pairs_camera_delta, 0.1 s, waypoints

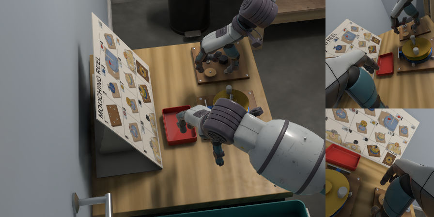R 169 -125 1707, 6 66 75, -99 -5 12, 43, tips 23 17 148, 22 106 154, 8 54 93. L 110 91 1474, 6 64 76, 55 61 -56, 119, tips 21 14 152, 30 -129 154, 5 -130 154. Camera 1311, -6 -64 -76

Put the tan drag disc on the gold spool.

R: position x=-5 y=-4 z=+16 rotation rx=+0.8 ry=+2.7 rz=+2.8 grip=-6 thumb thumb_x=+1 thumb_y=+2 thumb_z=-7 index index_x=+0 index_y=-6 index_z=-7 middle middle_x=+0 middle_y=+0 middle_z=+1 | L: position x=+0 y=-1 z=+0 rotation rx=+0.4 ry=+0.4 rz=-0.5 thumb thumb_x=+1 thumb_y=+0 thumb_z=+0 index index_x=+0 index_y=+0 index_z=+0 middle middle_x=+0 middle_y=+0 middle_z=+0
